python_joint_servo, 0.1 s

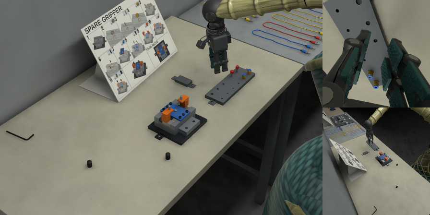R joints 133 53 26 87 -67 -73 -40, 751 -575 106, -9 -11 -99, 83 -56 -2, 28. Torso joints 612. Base. Camera -110 747 1164, 51 -59 -63, -75 -66 0
arm.servo_j([2.326, 0.922, 0.448, 1.520, -1.163, -1.281, -0.706])
arm.gripper.move(0.028)
torso.move(0.612)
base.move(0.000, 0.000, 0.000)

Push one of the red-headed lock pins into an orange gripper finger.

arm.servo_j([2.295, 0.934, 0.429, 1.441, -1.167, -1.284, -0.689])
